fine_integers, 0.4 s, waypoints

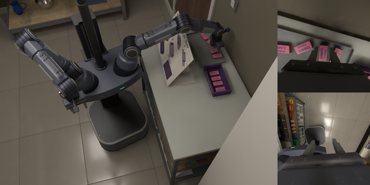R 317 -226 283, 0 0 -100, 0 -100 0, 60. L 164 803 32, 1 21 -98, 100 -3 0, 39. Base. Camera 1081 -146 1545, -48 17 -86, 43 90 -6
31683,-22566,28267,31408,18,-42,5967,16384,80274,3209,-21480,-20806,-2261,3873,0,0,0

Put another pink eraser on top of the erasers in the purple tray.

31674,-22597,28264,31420,10,-40,5967,16436,80211,2161,-21482,-20808,-2270,3873,-6,12,-5
